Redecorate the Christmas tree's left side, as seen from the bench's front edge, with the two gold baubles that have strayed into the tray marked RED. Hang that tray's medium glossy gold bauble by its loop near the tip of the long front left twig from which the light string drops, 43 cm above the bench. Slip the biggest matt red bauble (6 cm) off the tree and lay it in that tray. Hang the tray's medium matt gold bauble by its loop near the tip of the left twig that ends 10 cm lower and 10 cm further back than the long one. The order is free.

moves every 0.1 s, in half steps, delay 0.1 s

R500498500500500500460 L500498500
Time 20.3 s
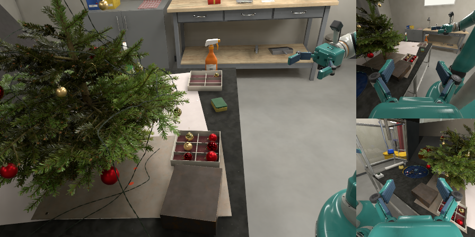C536 R583596441414507449448496585096e640572402 L577596333471507596596505529096e666586283

R490506510498504496460
R471518527498512492460
R455532543498518488500
R442544557496524484460
R436550562495528482469
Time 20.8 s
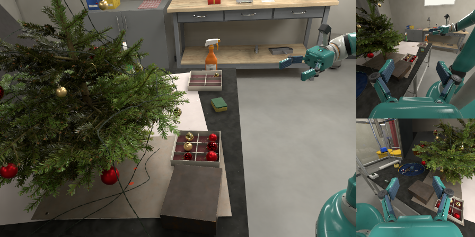C536 R576602448411512457456501590073e642572405 L578596333471507595596505529096e666586283

R434552563496530480500
R434552563495530478500
R434554563495530478500
R434556563496532480500
R434556563496532480500
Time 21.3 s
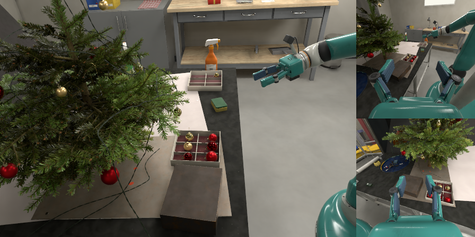C536 R556619466406530482485512598048e643574419 L577596333471507595596505529096e666586283

R435556560496532480500
R435556560496532480500
R435556560497532481500
R434558559497534481500
R435560556498534483500
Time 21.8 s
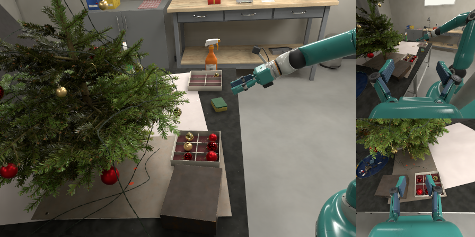C536 R537635482412547507516517597048e635577432 L577596333471507595596505529096e666586283

R437560555499534485500
R437564552499536485500
R437566552500536487500
R438568550501536490500
R440568549502534492500
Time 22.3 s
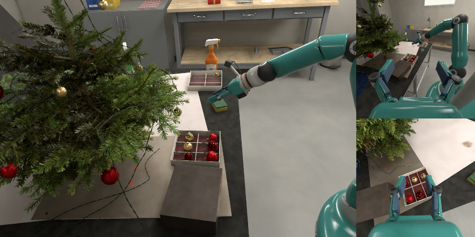C536 R522651495423557530545514588048e622583442 L577596333471507595596505529096e666586283

R442570545503534494500
R442570545504534495500
R442572545506534499500
R446574543507534501500
R450576541508534502500
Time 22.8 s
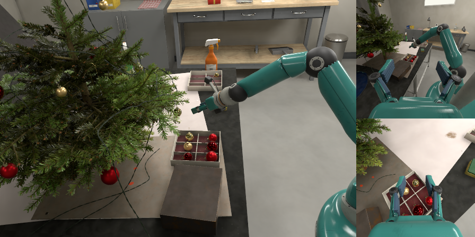C536 R506672507439559553570509571048e599597450 L577596333471507595596505529096e666586283

R452578537510534506500
R460570531511530508500
R469558523510524506500
R483536514507514505500
R493516504505506504500
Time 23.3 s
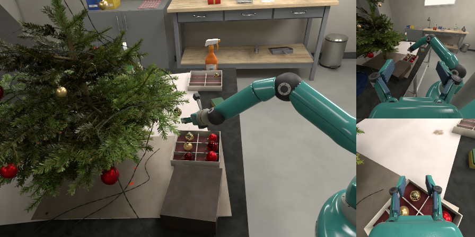C536 R495691515453552571586507551048e579618452 L577597333471507595596505529096e666586283

hold
R500498500500502500500
hold
hold
hold
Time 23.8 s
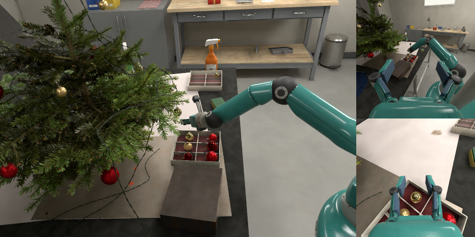C536 R495692515454551573587508549048e577621452 L577596333471507596596505529096e666586283

hold
hold
hold
R502496499
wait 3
R501512497
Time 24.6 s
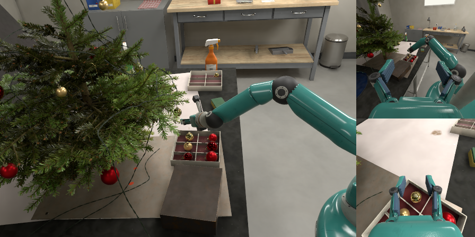C536 R495692515454551573587508549048e577621452 L577596333471507596596505529096e666586283

R501528493
R500544488
R500548487
R502548487
R503542489
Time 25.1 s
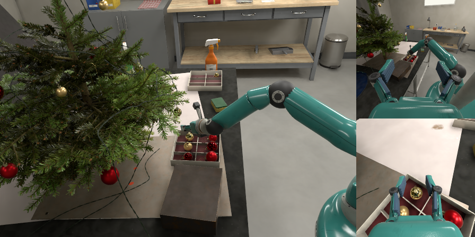C536 R495702513454551573587508549048e574627453 L577597333471507595596505529096e666586283

R502536492
R502530492
R502522495
R502518495
R502508499
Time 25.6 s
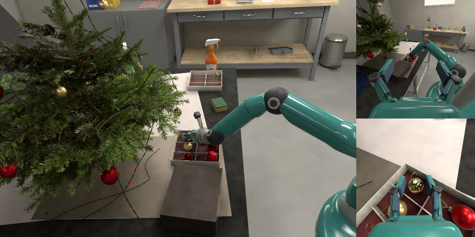C536 R495711511454551573587508549048e572632453 L577596333471507595596505529096e666586283

R502502499
hold
hold
hold
R500496500500498500487
hold
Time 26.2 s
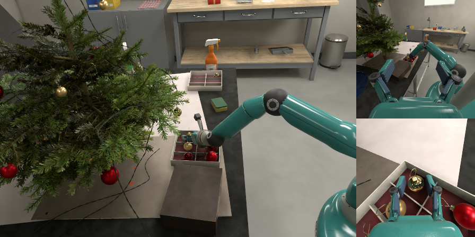C536 R496712510454551573587508549048e572633453 L577597333471507595596505529096e666586283

hold
hold
hold
hold
hold
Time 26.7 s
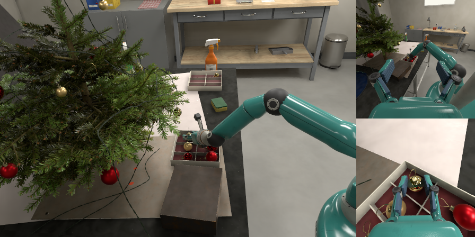C536 R496712510454551573586508550039e572633453 L577597333471507595596505529096e666586283

hold
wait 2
R504490500
R513478500
R522462499
R529452498
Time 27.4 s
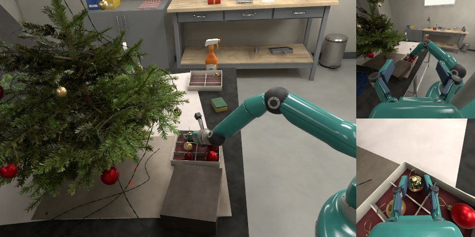C536 R497709510454551573586508550038e574628453 L577597333471507596596505529096e666586283

R527444492496496497500
R523438480493488495500
R521434463490480494500
R516432446485474494500
R513430432485470492500
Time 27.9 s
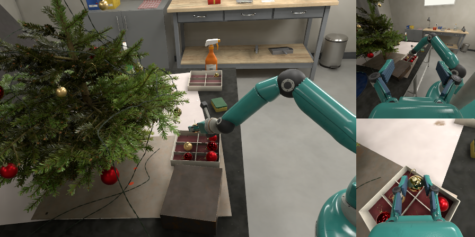C536 R504695506449555566582508556038e583613452 L577597333471507596596505528096e666586283

R510432422485466492500
R505436413485464494500
R502440408486464499500
R502442403487464500500
R501444402487462500500
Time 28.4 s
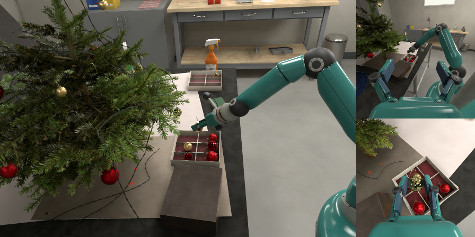C536 R506678484436565541562513577038e598595446 L577596333471507596596505528096e666586283

R500444400488462502500
R498446401489464506500
R498448401489464508500
R498450403490464510500
R497448406491464512500
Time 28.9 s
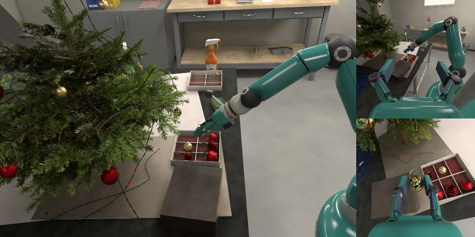C536 R507664458425565510533524591038e609585440 L577596333471507596596505529096e666586283

R496450404490466515500
R494450405489466517500
R490452405490466519500
R485452406489468522500
R482452408489470522500
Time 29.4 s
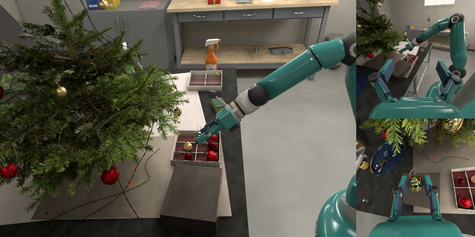C536 R505649430417552477496535594039e614581435 L577596333471507596596505529096e666586283

R475454409489470522500
R470454412490470524500
R465454414491472525500
R460454415489474526500
R454456416489474526500
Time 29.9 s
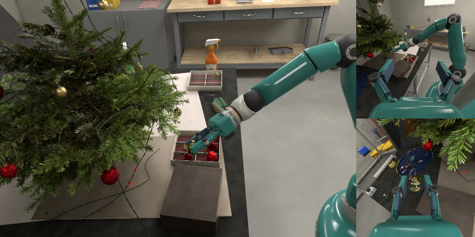C536 R497637405418530451464538585039e606583433 L577596333471507595596505529096e666586283

R450456420490474528500
R445458425491476530500
R443460429489478531500
R442462431490480528500
R444468435491482525500
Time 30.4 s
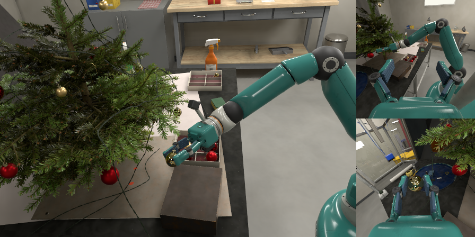C536 R484627386426507433438533572039e591589430 L577596333471507595596505529096e666586283

R446474443492486523500
R446482454495490516500
R449488464498494508500
R457492476
R470496487498502501500
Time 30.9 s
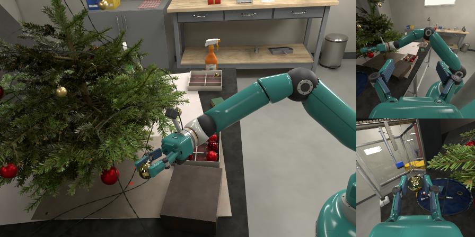C536 R469621371435491424425525561039e574601422 L577597333471507595596505529096e666586283

R485496494
hold
hold
hold
R495498507
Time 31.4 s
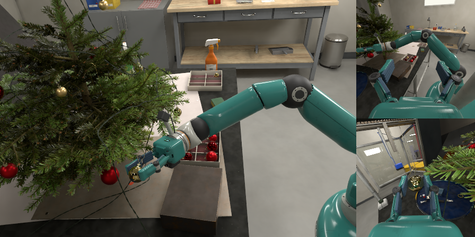C536 R465621369435490425425525562039e571603420 L577596333471507595596505529096e666586283

R490498515
R485498519
R486498521
R486498521
R486498521
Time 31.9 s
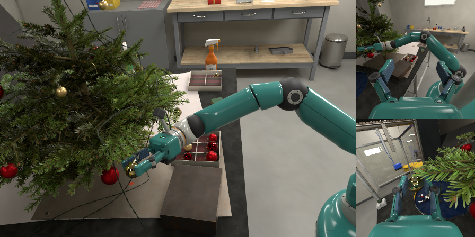C536 R462621374435490425425525562039e569607422 L577597333471507595596505529096e666586283

R487500518
R486502517
R486502517
R486502517
R490502515
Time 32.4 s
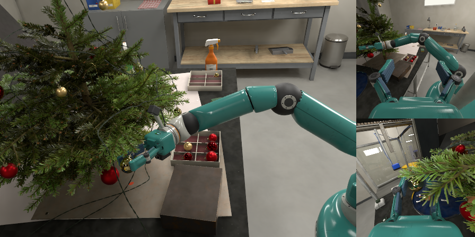C536 R458622378435490425425525562039e566610422 L577597333471507595596505529096e666586283

R492500511
R497498506
hold
hold
hold
R502498499500500500515
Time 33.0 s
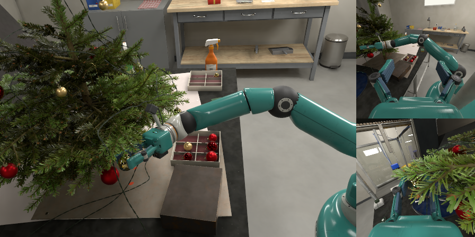C536 R457622381435490425425525562039e565613423 L577596333471507595596505529096e666586283

hold
hold
R500496500
hold
hold
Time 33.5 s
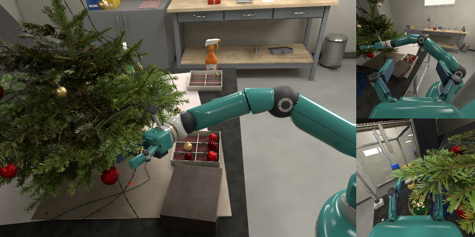C536 R457622381435490425425525562054e565613423 L577597333471507595596505529096e666586283

hold
hold
hold
hold
R505498504
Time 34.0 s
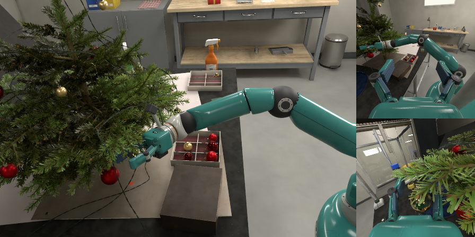C536 R456622380435490425425525562054e565613423 L577597333471507595596505529096e666586283

R513498511
R523500522
R531502531
R541504537499500498500
R552504540495502496500
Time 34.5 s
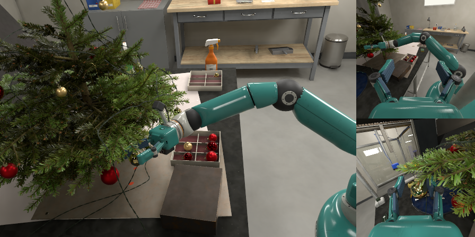C536 R463623387434490425426526562054e570608428 L577597333471507596596505528096e666586283

R562508539490506490500
R571514530482510485500
R569526515478514480500
R560540497475516479500
R534558486473516483500
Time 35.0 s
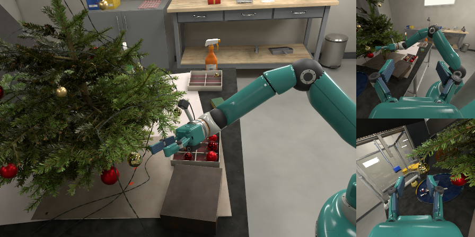C536 R481630393425488435438546563054e584596433 L577596333471507596596505528096e666586283

R503572480473516488500
R469580480477518492500
R441578484482520496500
R423572492485520501500
R412564502489522506500
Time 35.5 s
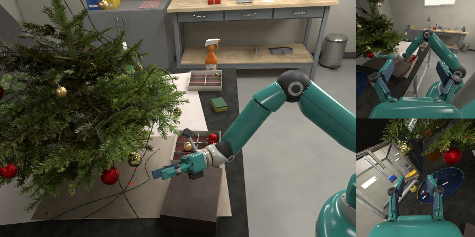C536 R471650389414481452452562562054e569609428 L577596333471507595596505529096e666586283

R408556511491522509500
R407550521492524511500
R418544524492522511500
R435534524494520510500
R459522518496514509500
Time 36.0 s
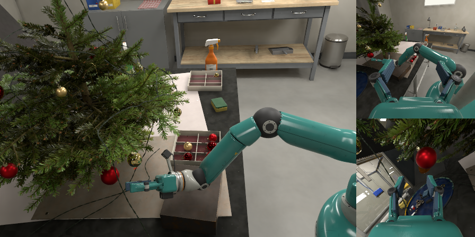C536 R448664394409470471459563566054e555634420 L577597333471507595596505529096e666587283

R481508508498508505500
hold
hold
R500496500
hold
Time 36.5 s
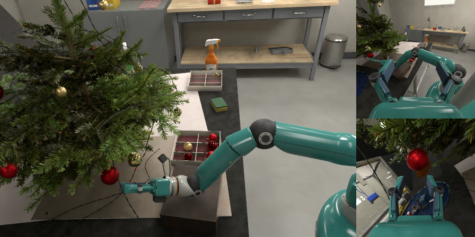C536 R445666395409468474459562567054e554638419 L577596333471507595596505529096e666586283

hold
R495492503500500500520
R489486506
R484482509
R481478511
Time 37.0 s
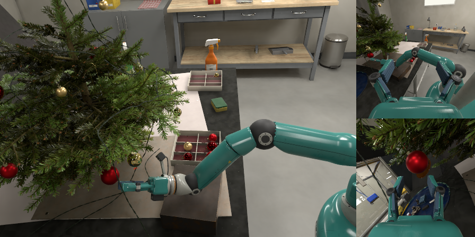C536 R444664396409468474459562567062e554639419 L577597333471507595596505529096e666586283

R479476511
R479474511
R481474511
R481476511
R484480509
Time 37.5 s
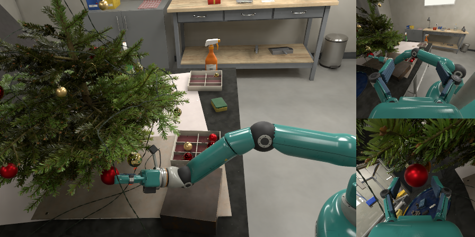C536 R438658399409468474459562567074e553640418 L577597333471507595596505529096e666586283

R488484507
hold
R498494501
R500496500
hold
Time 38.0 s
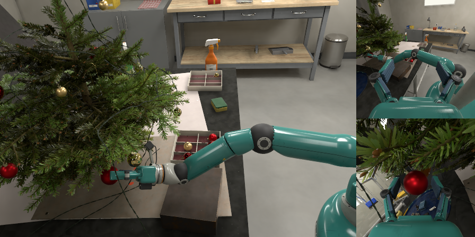C536 R435656400409468474459562567074e553642417 L577596333471507595596505529096e666586283

hold
hold
R502498499500500500478
hold
hold
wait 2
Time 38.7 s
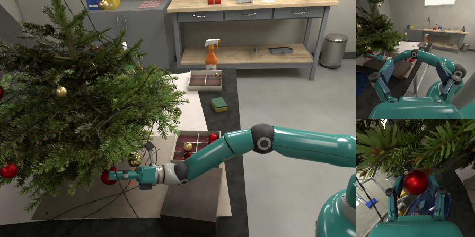C536 R435656400409468474459562567056e553642417 L577597333471507595596505529096e666586283

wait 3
R503492496
R505488493
R508488485
R509490479
R511492474
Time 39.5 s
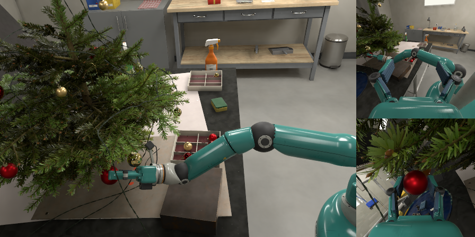C536 R436654398409468474460562567056e553639417 L577596333471507596596505529096e666586283

R512494471
R512496471
R512498473
R518504479
R525512487
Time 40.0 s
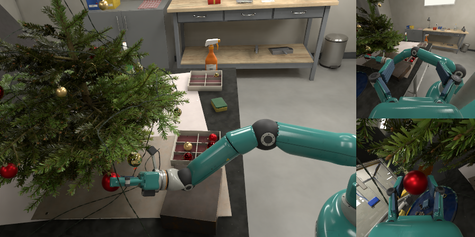C536 R439654390409468475460562567056e554634414 L577597333471507596596505529096e666586283

R533524498
R540532506
R538534511499500494500
R534534511499500485500
R530532513498502471500
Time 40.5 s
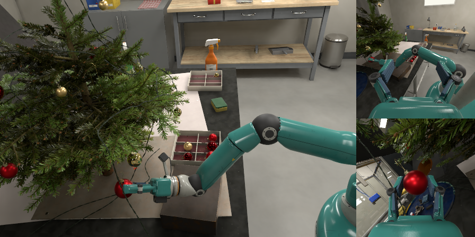C536 R449662391408471475462564567056e556630418 L577597333471507596596505529096e666586283

R526532518499502460500
R525540530499504453500
R527552545502504449500
R525560566506504449500
R523566583515502453500
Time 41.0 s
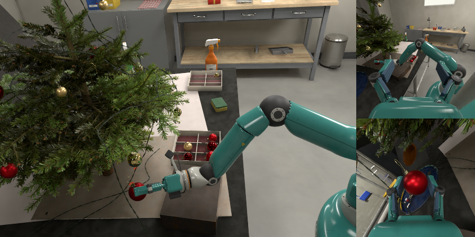C536 R455673398403505478488573567056e562619423 L577597333471507596596505528096e666586283

R518566595525500459500
R515560599533496464500
R516548592540492469500
R520536583545490473500
R521524577547490477500
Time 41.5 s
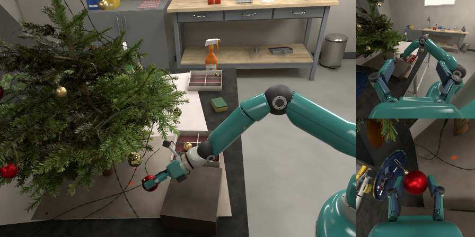C536 R460690422412545483511553584056e567618434 L577597333471507595596505529096e666586283

R523518576547492477500
R523512583547496477500
R521510593548500479500
R521508609544510481500
R521508623540520481500
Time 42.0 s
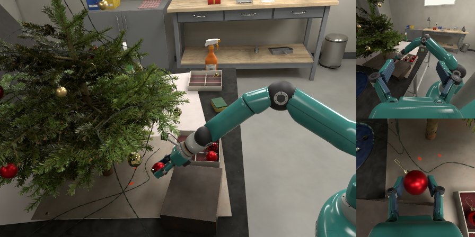C536 R466696445425566503512509599056e569617438 L577596333471507595596505529096e666586283

R523508633533530485500
R523506635527538490500
R528504631519546494500
R533502623512550498500
R539500609505552502500
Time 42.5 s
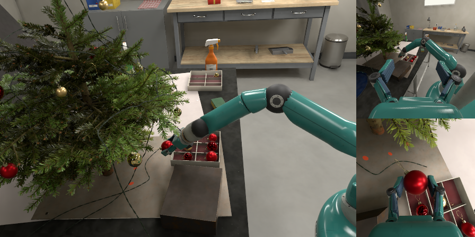C536 R473698480441569542539479590056e568623442 L577596333471507595596505529096e666586283

R541498592502554504500
R542496573498554505500
R542494557493554508500
R541492542490552510500
R540490528488550511500
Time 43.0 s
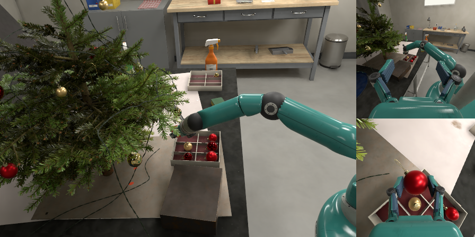C536 R485698506469568566581482556056e566632445 L577597333471507595596505529096e666586283

R537488514488550511500
R533488502486548512500
R527490495485540510500
R520492491488528507500
R511494494493516504500
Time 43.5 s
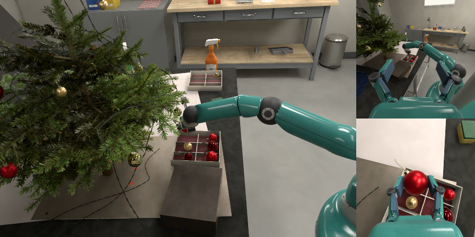C536 R493695508489574566598496522056e565635443 L577597333471507595596505529096e666586283

R504496498
R502498499500502500500
hold
hold
R500496500
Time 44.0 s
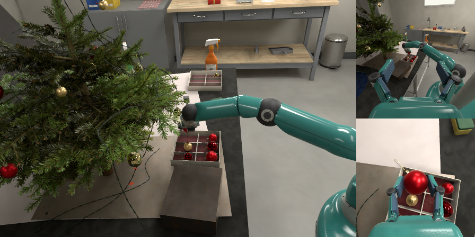C536 R494695507493576565599498514056e564636443 L577597333471507595596505529096e666586283

hold
R500502500
R499518503
R499532507
R499542510
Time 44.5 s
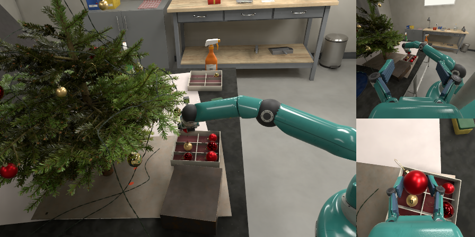C536 R494697508492576565599498514056e564637443 L577596333471507595596505529096e666586283

R499544510
R498540508
R499534507
R500526504
R500516504
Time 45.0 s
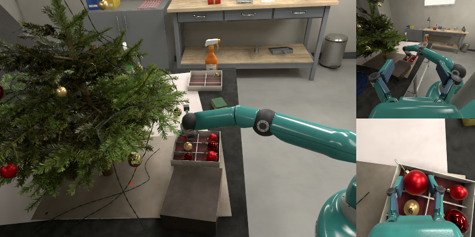C536 R494709510493576565599498514056e562649443 L577597333471507595596505529096e666586283

R501506502
hold
hold
R500498500500500500514
R500498500500500500510
